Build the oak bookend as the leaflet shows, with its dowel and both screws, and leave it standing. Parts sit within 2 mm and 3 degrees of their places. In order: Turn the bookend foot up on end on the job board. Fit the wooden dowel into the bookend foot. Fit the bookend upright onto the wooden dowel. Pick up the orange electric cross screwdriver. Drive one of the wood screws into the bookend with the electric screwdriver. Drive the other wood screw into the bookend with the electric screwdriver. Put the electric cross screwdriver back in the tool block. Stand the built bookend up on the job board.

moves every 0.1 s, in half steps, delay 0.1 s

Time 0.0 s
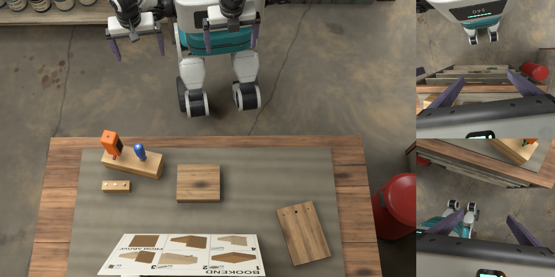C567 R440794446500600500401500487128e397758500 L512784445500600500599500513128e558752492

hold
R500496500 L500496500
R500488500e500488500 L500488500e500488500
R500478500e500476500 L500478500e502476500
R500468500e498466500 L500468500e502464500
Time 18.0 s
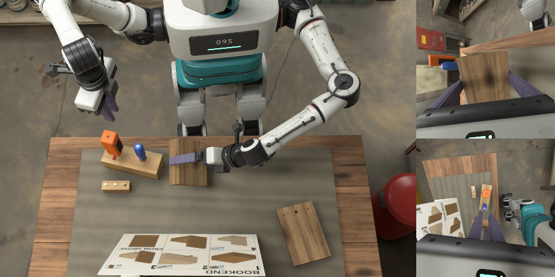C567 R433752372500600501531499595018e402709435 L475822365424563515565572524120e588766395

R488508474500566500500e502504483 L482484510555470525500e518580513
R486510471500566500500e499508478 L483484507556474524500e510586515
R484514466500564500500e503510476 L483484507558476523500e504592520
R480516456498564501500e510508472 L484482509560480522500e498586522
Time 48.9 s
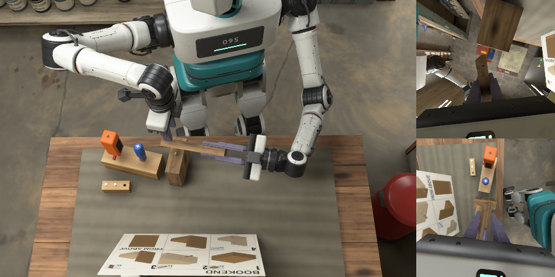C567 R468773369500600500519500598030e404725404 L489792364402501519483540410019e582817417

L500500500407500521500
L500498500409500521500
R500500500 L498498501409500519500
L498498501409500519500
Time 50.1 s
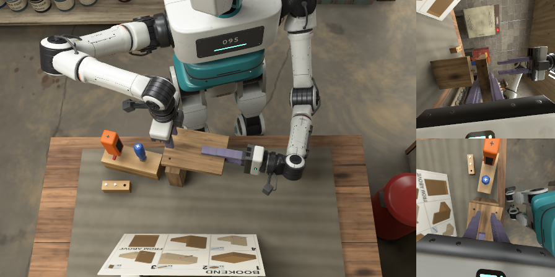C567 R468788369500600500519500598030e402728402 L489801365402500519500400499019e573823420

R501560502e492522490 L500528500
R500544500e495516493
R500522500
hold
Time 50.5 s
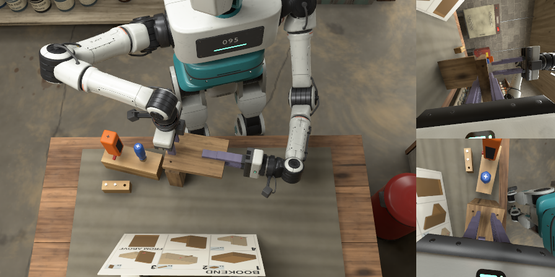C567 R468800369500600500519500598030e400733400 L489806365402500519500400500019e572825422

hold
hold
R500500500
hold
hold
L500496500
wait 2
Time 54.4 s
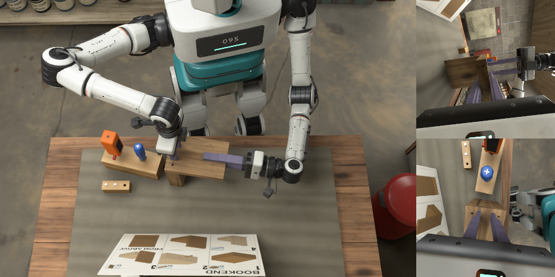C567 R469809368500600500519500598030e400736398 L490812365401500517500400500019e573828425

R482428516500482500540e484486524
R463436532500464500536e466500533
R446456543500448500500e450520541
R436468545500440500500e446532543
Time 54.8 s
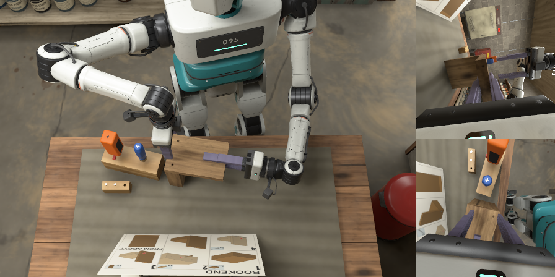C567 R464798372500600500504500600070e396735403 L490812364402500518500400500019e572827424

R434474541501436502500e450536541
R434478530501436502500e456538537
R433478520501438502500
R429478511501438502500
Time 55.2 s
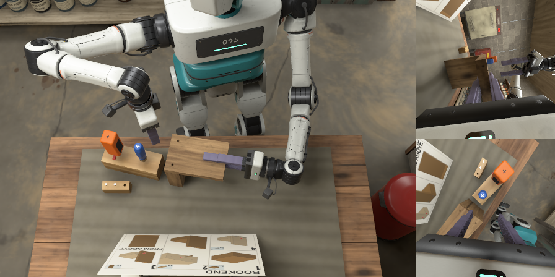C567 R450792380501600499458501591075e385743412 L490812364402500518500400500019e573827424

R430478502501438502500
R432480492501442504500
R437480486501448504500
R439486481501448502500e489498528
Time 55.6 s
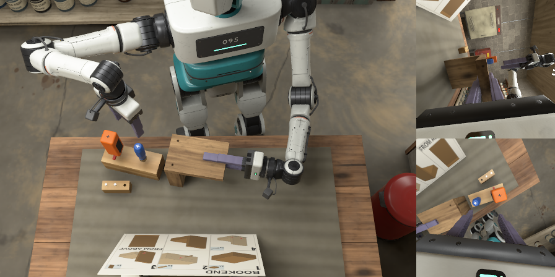C567 R435787381501600499422501563075e378751419 L490812364402500518500400500019e573827424

R435496476501446502500e488492535
R444510479501456502500e489504526
R467528487501474502500
R486528493499488503500
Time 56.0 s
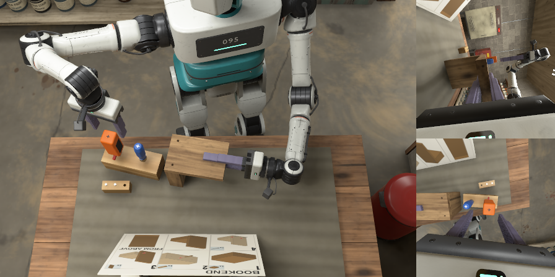C567 R422786376501600500405501530075e376752425 L490812364402500518500400500019e573827424

R495516498
R500504500
hold
hold
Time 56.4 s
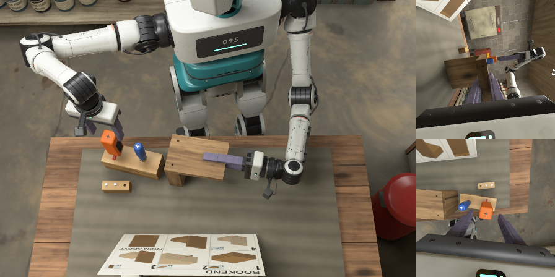C567 R420790375500600500403500525075e375755425 L490812364402500518500400500019e573827424

R498522501500502500500
R497546499500504500500
R499564498
R500572500
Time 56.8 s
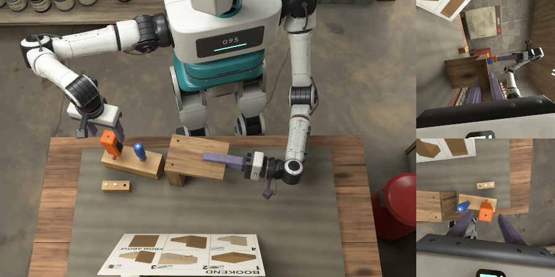C567 R420795375500600500403500526075e374758426 L490812364402500518500400500019e573827424

R500576500
R500576500
R500570500
R500562500
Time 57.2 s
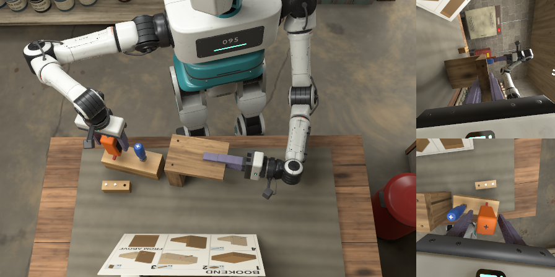C567 R420811375499600500404499526075e373767427 L490812364402500518500400500019e572827424

R500548500
R501534502
R500516500
R500504500
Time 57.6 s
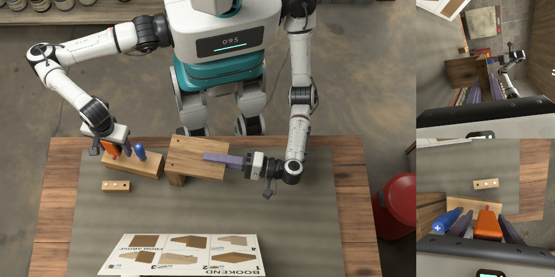C567 R420822375500600500404499526075e372773429 L490812364402500518500400500019e572827424

hold
R500500500499502498460
R500500500500502500460
R498500501500500500460
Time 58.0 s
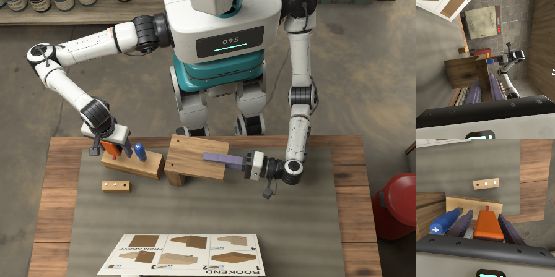C567 R420823375500600500404500527075e372774430 L490812364402500518500400500019e573827424

hold
hold
R500498500500500500460
R502498499500500500490
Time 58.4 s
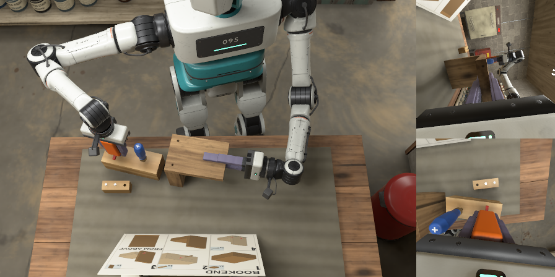C567 R420823375500600500404500527042e372774430 L490812364402500518500400500019e572827424

R502498499500500500490
R502498499500500500490
hold
hold
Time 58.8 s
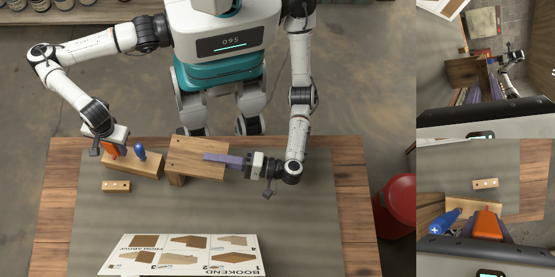C567 R420823375499600500404499527042e372773429 L490812364402500518500400500019e572827424

hold
hold
R502474499
R502448499
R502430499
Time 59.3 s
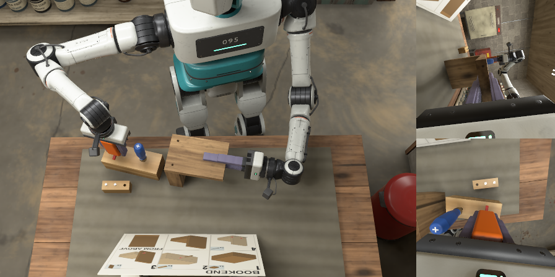C567 R420821375499600501404499527042e372772429 L490812364402500518500400500019e573827424

R501422497
R499418487
R495426472
R491454439e519436473
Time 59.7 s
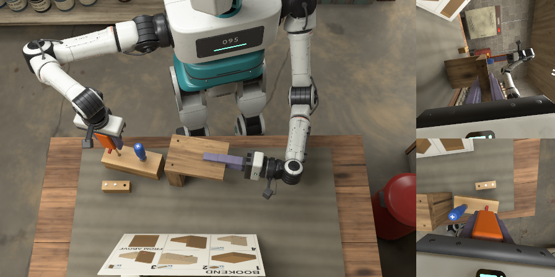C567 R420805374500600500404500527042e373763426 L490812364402500518500400500019e573827424

R486490411e527440464
R487526408
R487546423
R491548456
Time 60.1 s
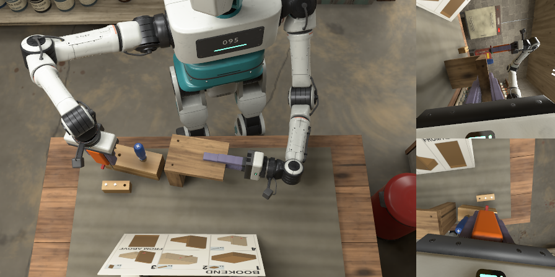C567 R418802357500600501404500527042e379750419 L490812364402500518500400500019e573827424

R496538484
R499522498
hold
hold
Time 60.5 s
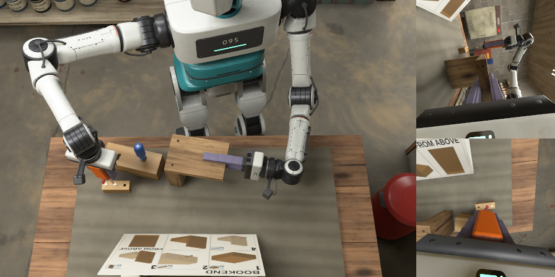C567 R417810351500600500404500527042e380750416 L490812364402500518500400500019e573827424

hold
R501502502
R503508503
R503510501
R500508500
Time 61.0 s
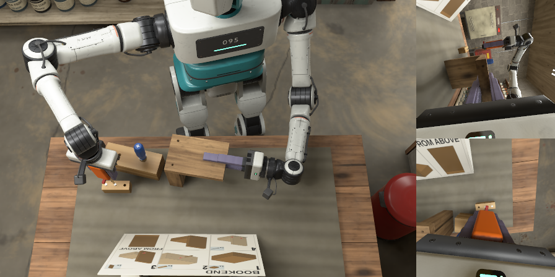C567 R417811352500600500404500527042e380750416 L490812364402500518500400500019e573827424

R500508500
R501510502
hold
hold
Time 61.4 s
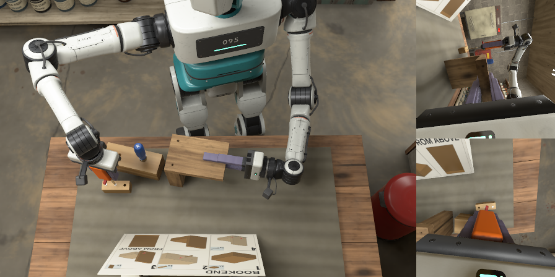C567 R417813351499600500404500527042e380750416 L490812364402500518500400500019e572827424

R498508501
hold
hold
hold
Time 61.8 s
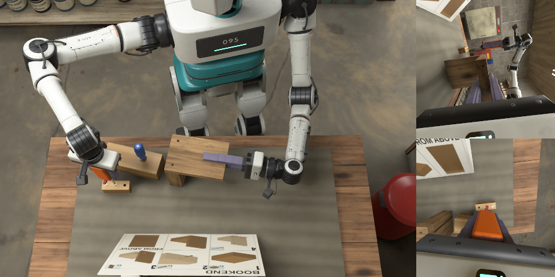C567 R417813352499600500404499527042e380750416 L490812364402500518500400500019e573827424

hold
hold
R498490501
R498472501
